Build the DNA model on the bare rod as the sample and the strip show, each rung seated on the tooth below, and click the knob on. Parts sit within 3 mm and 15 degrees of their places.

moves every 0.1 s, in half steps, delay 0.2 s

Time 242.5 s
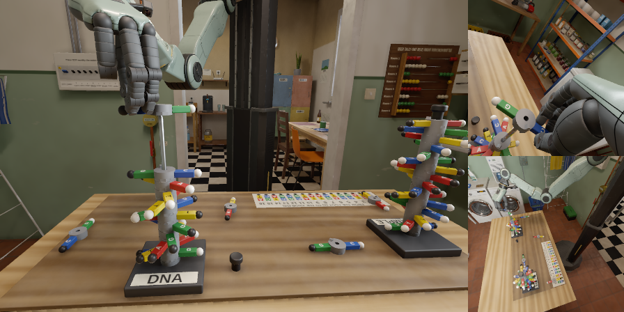C516 R463506340504600496564494423010t520541649i531570650m508570650r487551571e462487436

R500566500t501506498i500497499m500497498
R498572501t500505499m500498499r500500501
R500568500t500504499i500498499r500499502
R501552502t500505499r500499503
R501532502
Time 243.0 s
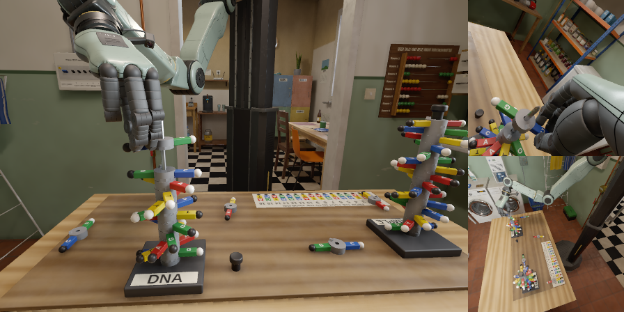C516 R463519340504600496564495424010t520541649i531570650m508570650r487552568e463491440

R498512501t501506499
R498504501t501506498
Rr500500499
Rt501505499
Rt500504499r499500500
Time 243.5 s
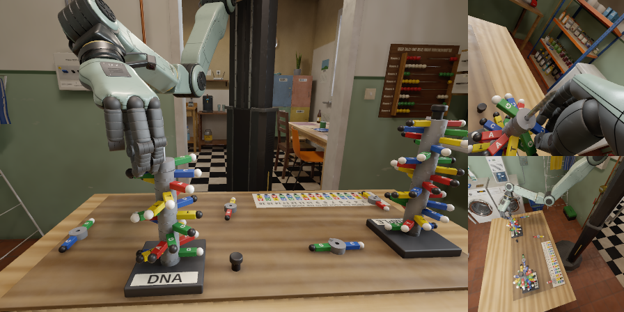C516 R463529340504600496564494423010t520541649i531570650m508571650r487551571e464493442

R500498500t500502500i500499500m500499500r500500501
Rt500500499i500501500m500501500
Rt500499500
Ri500501500m500501500
R500498500t500499500i500501500m500501500
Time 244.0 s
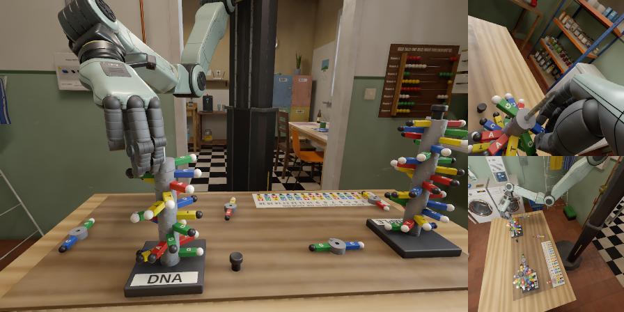C516 R463529340504600496564494423011t520540649i531571650m508571650r487551571e464493442

R500496500t500497500i500503500m500503500
R500484500t500494500i500506500m500507500r500499502
R500466500500502500500t500493500i500508500m500508500r500498505
R501440502500504500500r500499506
R507418505500508500500r500499505
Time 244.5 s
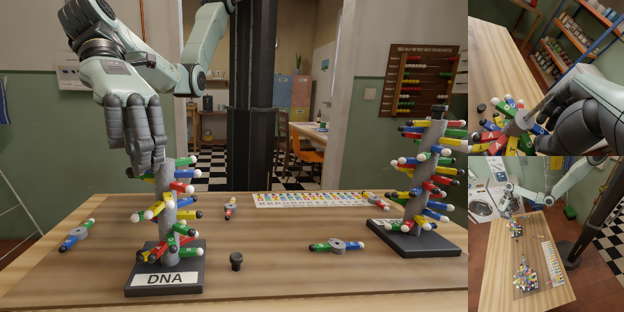C516 R463528340504600496564494423016t519538649i531573650m508574650r487551571e463493442

R522400510501514502500r500500504
R538396517503518500500
R572434526502520499500
R601488533500522500500
R611534532500522500500
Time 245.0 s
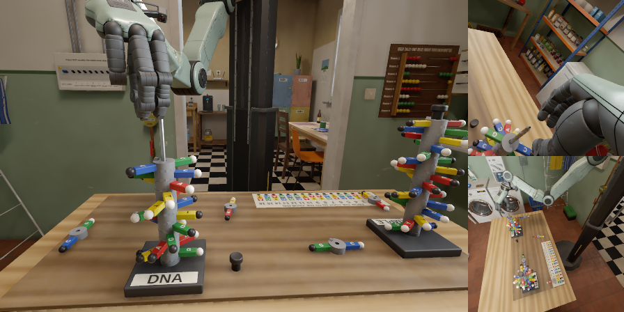C516 R467504343503600495556495417029t519532649i531581650m508581650r487549579e465491439

R607558528502518499500
R600574526502516499500
R595582522500514500500
R590586521500514500500
R588588520500514500500
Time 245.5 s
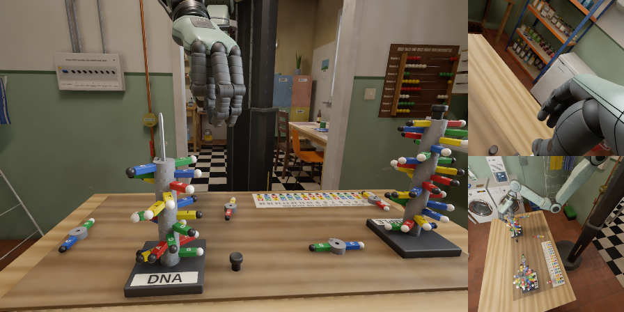C516 R496512351502600495538495408029t519532649i531581650m508581650r487549579e482502452

R586590519500514500500
R587592516499512498500
R584594516499512498500
R581596516500514500500
R580598514500514500500
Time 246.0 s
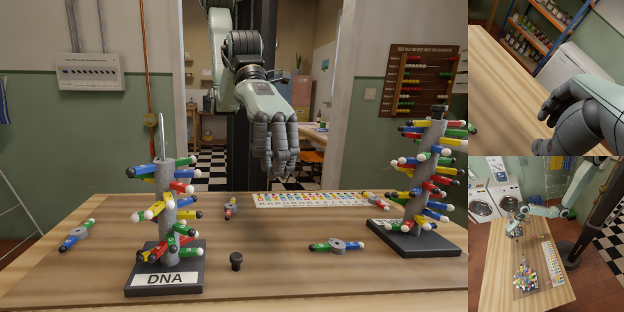C516 R520537356501600495526495403029t519532649i531581650m508581650r487549579e492509466

R578596512497512500500
R569588510497512500500
R557578509499510498500
R539560506499508498500
R521542503
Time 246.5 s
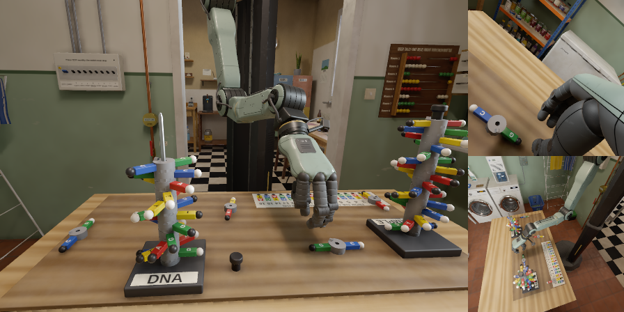C516 R542564360500600495513495401029t519532649i531581650m508581650r487549579e499510471

R508520501499502498500
hold
R499500498
hold
R500502500t500501500i500499500m500498499
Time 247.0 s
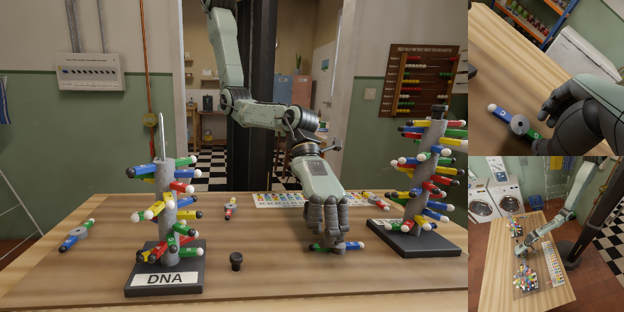C516 R548573361501600494509494401029t519532649i531581650m508581650r487549579e502509470

R500514500t500505500i500496500m500494499
R498528501i500492500m500494500
R498528501t500505500i500495500
R500518500t500504500i499495500m500495500
R500508500t500504500i499496500m500495500
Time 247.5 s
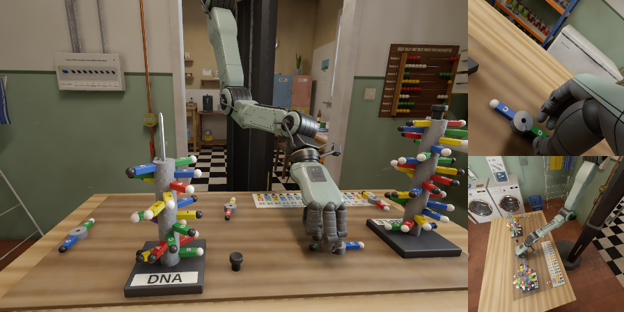C516 R548577361501600495509495401022t519536649i531577650m508576650r487549579e502509470

R500502500t500504500
Rt501509497i499496498m499496498r500500499
Rt502521492i499490496m499490495r500500496
Rt503527490i498487495m499488494
Rt503527489i498486495m499487494r500500496
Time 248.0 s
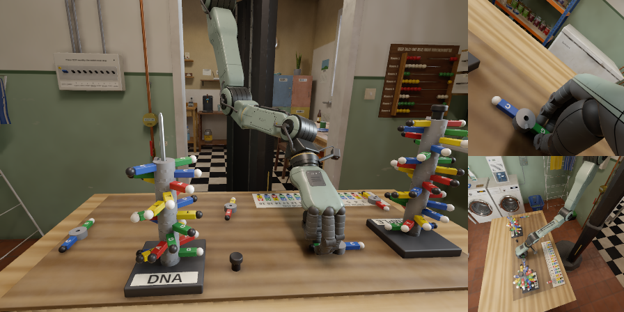C516 R548579361501600494509494401010t520541648i530571649m508570649r487549579e502509469

R500498500t503530487i497484494m499485493r500500497
R500486500t503528488i498485494m499486493r500500497
R499468498t503526490i498486495m500487494r500500497
R491446495500492500500t503523491i498487496m500488495r500501497
R480428488501484502500t502521492i498489496m499490495r500501497
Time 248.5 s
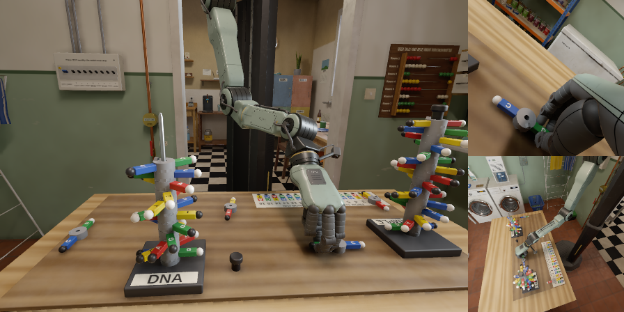C516 R548577361501600494509494401008t520543648i531570649m508570649r487549573e502509470

R464418478501474502500t502518494i498491497m499492496r500501497
R449414470502466499500t501514495i499493497m499493497r500501497
R438412463502464499500t501511497i499494498m500494498
R432410460500460500500r499502499
R430410460500458500500t501513496i499493498m499493497
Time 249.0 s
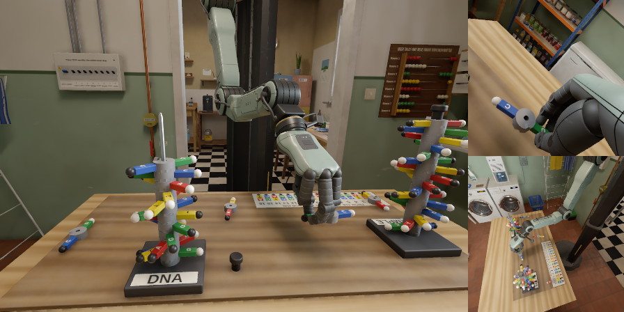C516 R538556355502600495531495405008t520542648i530570649m508570649r487551568e497509468

R428412461502460499500
R424414462502460499500i499494498m499494497
R419414463501458502500t501513496
R415416467501460502500
R413420471502462499500
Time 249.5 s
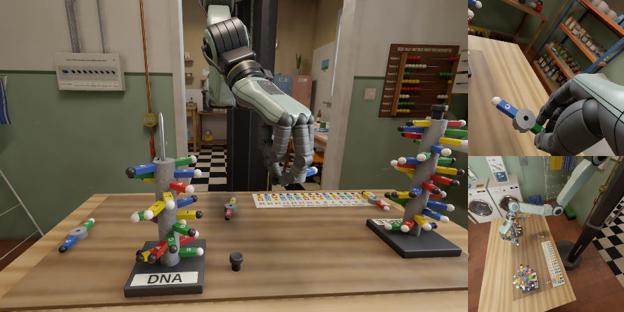C516 R521534346504600495562494422009t519542648i531570650m508570649r486552568e489502451

R407426476502464499500
R401430481501464502500
R395438487501466502500
R391442492503470500500
R400452496502474499500
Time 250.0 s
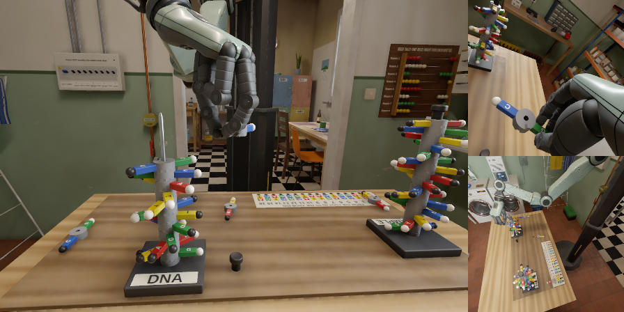C516 R493511338504600497588495453009t519542648i531570650m508570649r486552568e475486432

R412462498500478500500
R435478500501482502500
R456490500501486502500
R479498500501492502500
hold
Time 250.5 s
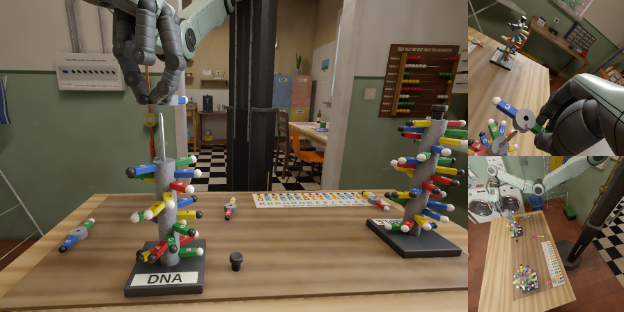C516 R469501337506600498596494474009t519542648i531570650m508570649r486552568e460469421

R500500500
hold
hold
R501506502
R501516502
R501522502
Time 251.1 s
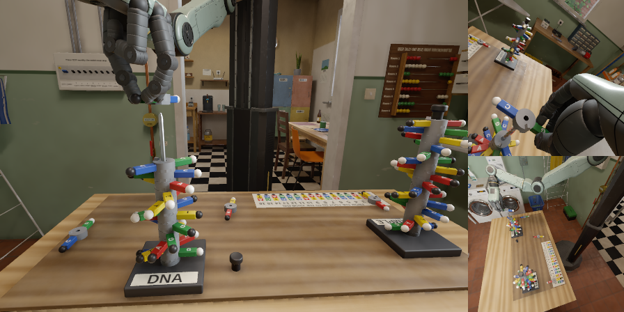C516 R467501337505600499597495476009t519542648i531570650m508570649r486552568e458466420

R501522502
R500524500
R500526500
R500536500
R500552500500498500500
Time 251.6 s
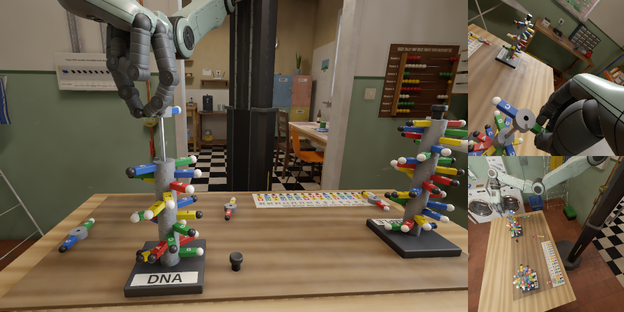C516 R467506337505600499597495476009t519542648i531570650m508570649r486552568e458468421

R500560500500496500500
R500558500
R500544500t500513496i499493498m500495498
R501530502
R501516502
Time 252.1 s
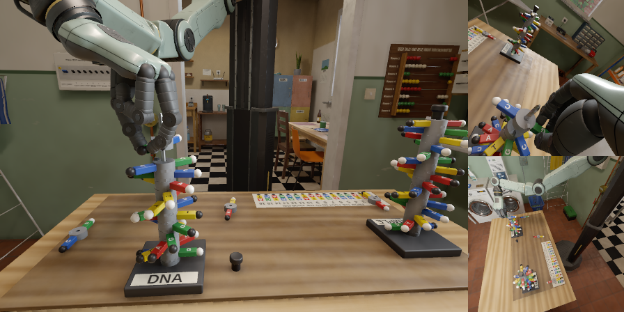C516 R468520337505600499597495478009t519542648i531570650m508570649r486552568e459469422

hold
hold
Rt500508498i499496499m500497499
R499500498t500502500i500499500m500499500
R500498500t500499500i500501500m500501500
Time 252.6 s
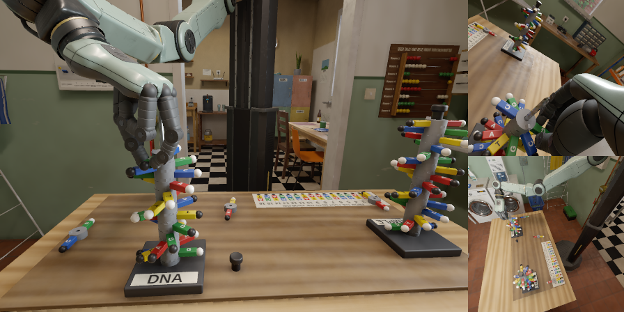C516 R468525337505600499597495477009t519542648i531570650m508570649r486552568e459469422

R498498501
Rt500499500i500501500m500501500
R500496500i500501500m500501500
R500482500500498500500t500496500i500504500m500504500
R501468504t500493500i500508500m500508500r500498504
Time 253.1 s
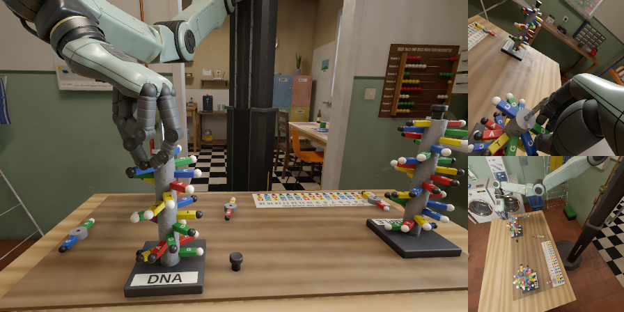C516 R468524337505600499597495477012t519540648i531571650m508572650r486552568e459469422

R505462519500502500500t500493500i500508500m500508500r501497508
R511464538r501497508
R513466547502504499500r500499506
R517476551502508499500t501499500r500499504
R522490557502514499500r500500503
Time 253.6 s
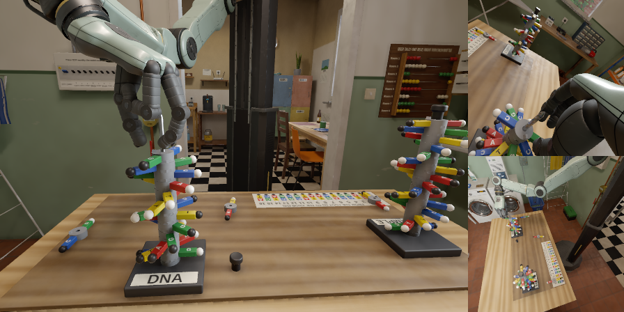C516 R468518340505600499597495477027t519533649i531579650m508580650r486550573e460475425

R523498562504516499500
R524500563504518499500r500500501
R532512562503528497500
R537526563503538497500
R537536560503546497500
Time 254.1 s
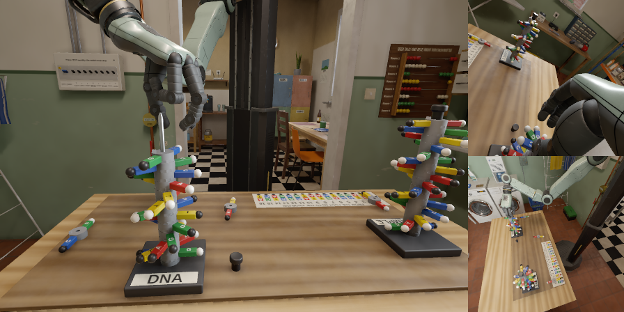C516 R474513357505600499593495464029t520532649i531580650m508581650r487549579e464491439

R537546553503552497500
R536556546503558497500
R532562541502562499500
R525566539502566499500
R521566537502568499500
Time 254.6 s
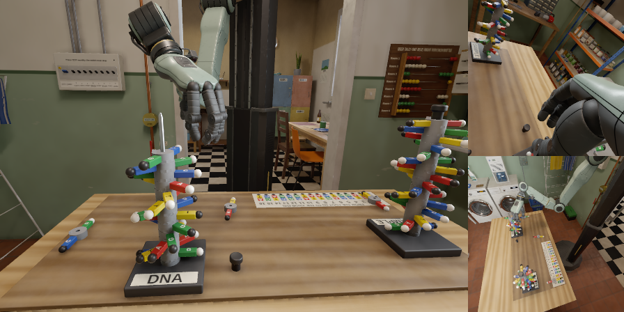C516 R483522372506600499571495430029t520532649i531580650m508581650r486548579e475509466

R517564536500566500500
R514558532499562498500
R512552529499558498500
R510548528500554500500
R510544531500552500500
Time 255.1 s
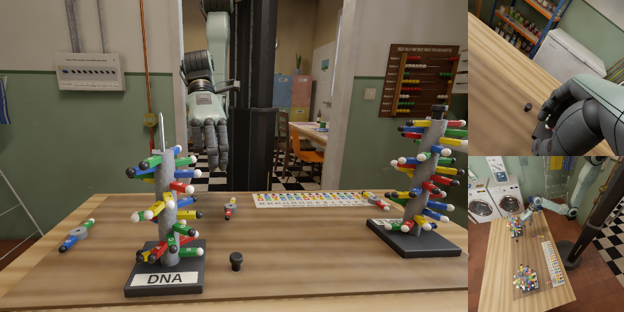C516 R490540382507600496516495401030t520532649i531580650m508581650r486548579e484516495

R510540531500552500500
R510538531499550498500
R511536532499550498500
R511534535500552500500
R512532537500554500500
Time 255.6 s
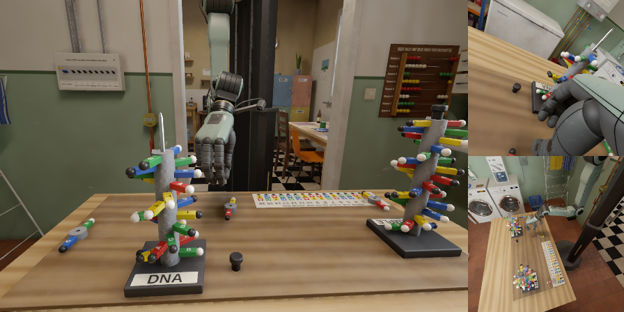C516 R493553391505600492460495409030t520532649i531580650m508581650r486548579e484517508

R514532538499556498500
R515532540500558497500
R516534544500562497500
R516536547502564499500
R515534545502562499500
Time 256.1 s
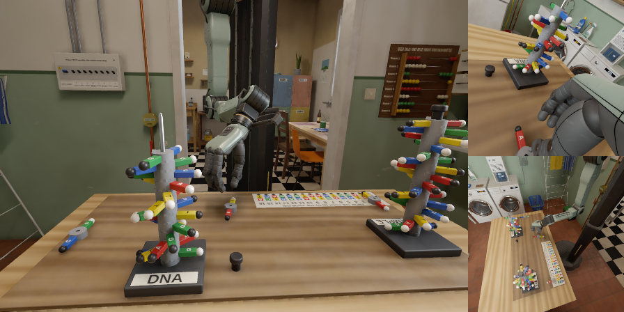C516 R496562402501599489419494442030t520532649i531580650m508581650r486548579e483517508

R515534540502558499500
R512530529502544499500
R507524518502530499500
R504516507502518499500
hold
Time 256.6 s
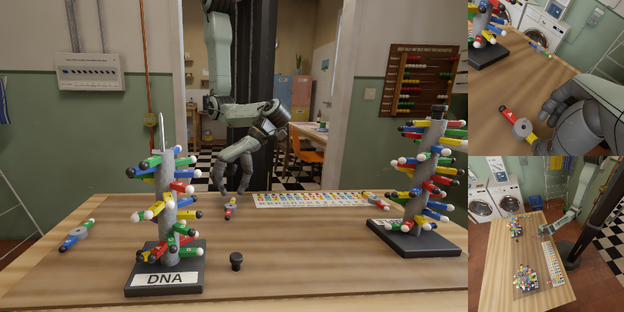C516 R499571413495599488401494492030t520532649i531580650m508581650r486548579e487517500

hold
hold
R501516502t500502500i500498500m500497500
R500530503t500506500i500494500m500494500
R498528501t500509500i500495500m500495500
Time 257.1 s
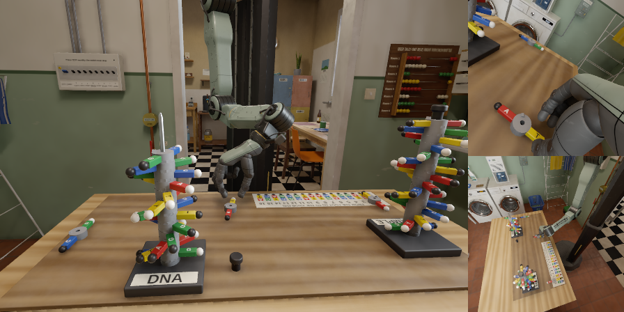C516 R500573414495599489400494500030t520532649i531580650m508581650r486548579e488517498

R500518500t500504500i500495500m500495500
R500510500t500504500i500495500m500495500
Rt500503499i500498499m500498499
Rt502519494i498490497m499491496r500500498
Rt504534485i497484493m499485492r500500496
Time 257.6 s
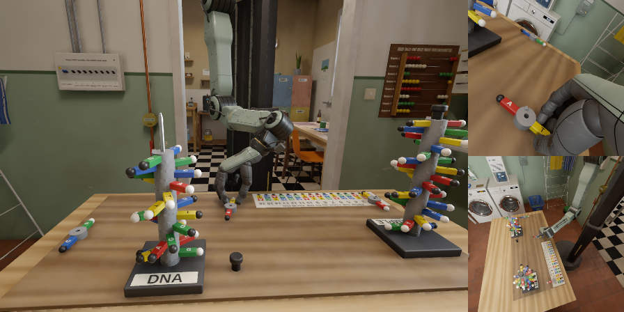C516 R500579414495599489400494500015t520539648i531574650m508574650r486548579e489517498

Rt505539481i497480492m499482491
Rt505538481i497480492m499482491r500500496
R500496500t505534484i497481493m499483492r500500497
R500484500t504528488i498485494m499486493r500500497
R499468498t503521492i499488495m499489495r500501497
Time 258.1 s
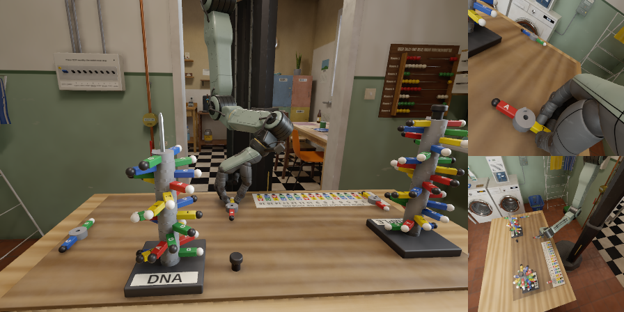C516 R500580414495599489400495500007t520545647i530571649m508571648r487549575e488517498

R494446490500496500500t502518493i499489496m499491496r500501497
R485428476500492500500t502516494i498491497m499492497r500501497
R474418457500490500500t502515495i498492498m500493497r500501497
R464412439500488500500t502518494i498490497m500491497
R462410430501486502500t502522492i498488496m500489495r500501498
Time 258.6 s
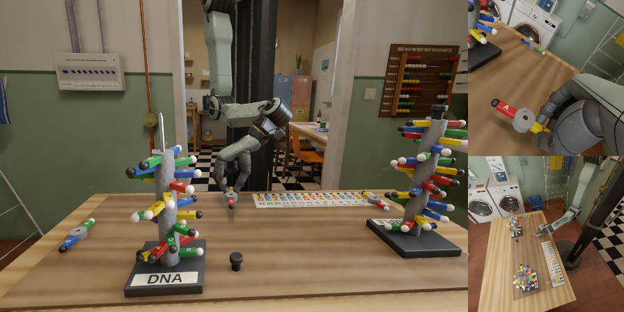C516 R498568412495599489400495497008t520544647i531571649m508571649r486550570e488517498

R465410430501484502500t503525490i498487495m499488495r500502499
R469406432498480501500t503524491m499489495
R473404434498480501500t503522491i498489495m499490495
R476404434498480501500t502521492i499489496
R477404433498480501500
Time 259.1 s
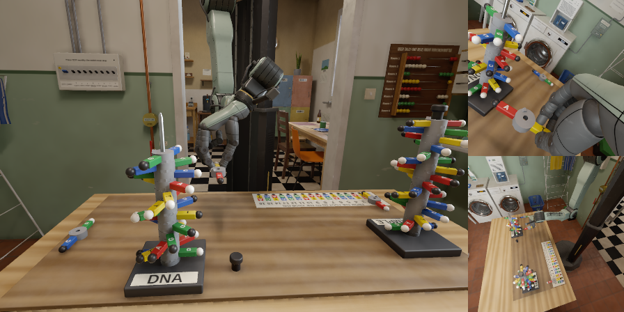C516 R489545395497599490401496484008t520544647i530571649m508571649r486552567e491515486

R472408429498482501500t502523491i498488496
R467412426498484501500t502520492i498489496
R455418425500488500500t501515495i498492497m500493497
R448426426500492500500
R447440434t502516495
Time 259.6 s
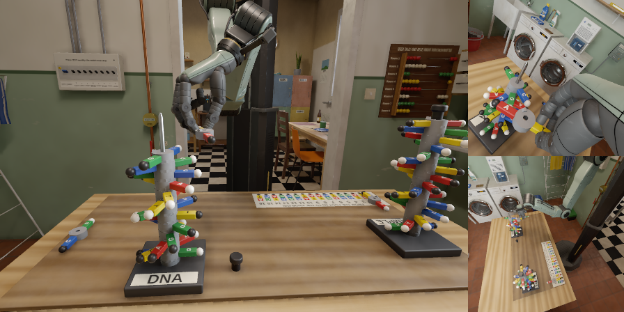C516 R481516374499599489407495464008t519544647i530571649m508571649r486552567e493509465

R454454445t502519493i499490497m499491496
R465474461t503523491i499489496m499490495
R477488475t503524491i499488496m499489495
R488498489t502522492
R497500497t501516495i498491497m500492497
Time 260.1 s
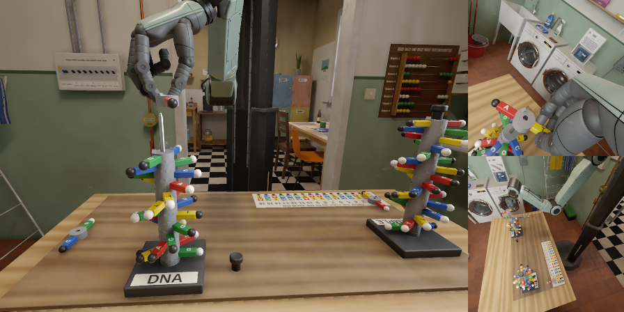C516 R468501357500599490408496461008t519543648i530571649m508571649r486552567e489499447

R500500500
Rt502515495i498492497
Rt502514495m500493497
R500510500i499493498
R497518500t501513496
